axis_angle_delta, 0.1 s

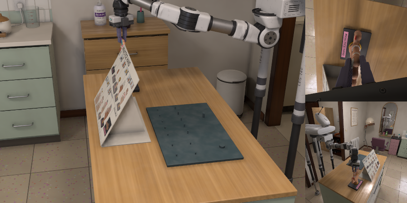R 805 -353 234, 0 0 -100, -97 -24 0, 16. Base. Camera 1308 1527 825, -30 -85 -43, -94 33 0

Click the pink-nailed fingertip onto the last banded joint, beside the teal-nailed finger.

position: 0.0 0.0 -0.1; rotation: -0.08 -0.86 -0.50 0.1; gripper: 2.7
base: 0.0 0.0 0.0
